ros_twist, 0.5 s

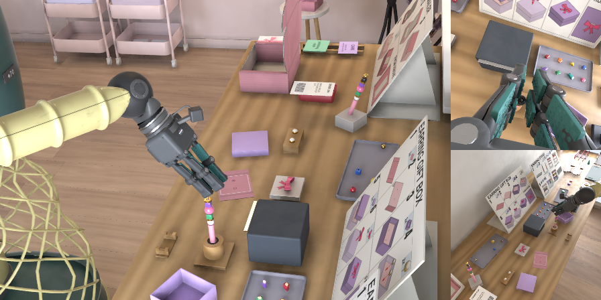R 769 -323 193, 60 -5 -80, -7 -100 0, 12. Camera 1055 -1343 945, -20 82 -54, 98 19 -8

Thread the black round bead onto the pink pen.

twist: {linear: {x: 0.001, y: -0.002, z: -0.017}, angular: {x: 0.00, y: 0.00, z: 0.00}}
gripper: {position: 0.008}
